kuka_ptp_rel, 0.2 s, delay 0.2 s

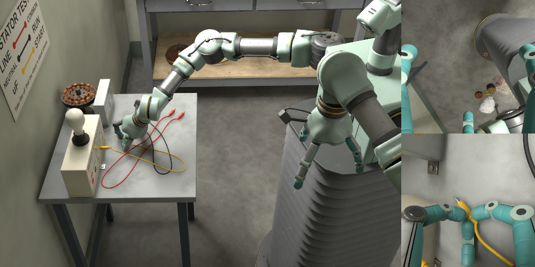R joints 85 37 -119 65 76 -63 -71, 684 -420 7, 43 -38 -82, -60 55 -58, 10, tips 0 -12 133, 12 6 133, -11 6 133. L joints 130 49 -80 118 -101 143 -66, 306 230 426, 0 0 -100, 0 -100 0, 142, tips 0 82 147, 71 -41 147, -71 -41 147. Torso joints 351. Base. Camera 737 810 1160, -20 -70 -69, -96 29 -2

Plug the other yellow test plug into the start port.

R: PTP_REL {A1 0.81, A2 0.44, A3 0.07, A4 0.90, A5 0.44, A6 -0.80, A7 0.06}
R: GRIP(0.0)
R: SET_thumb({thumb_x 0.0, thumb_y 1.2, thumb_z 0.1})
R: SET_index({index_x -1.0, index_y -0.2, index_z 0.5})
L: PTP_REL {A1 0.02, A2 0.04, A3 0.04, A4 0.05, A5 0.03, A6 0.01, A7 0.02}
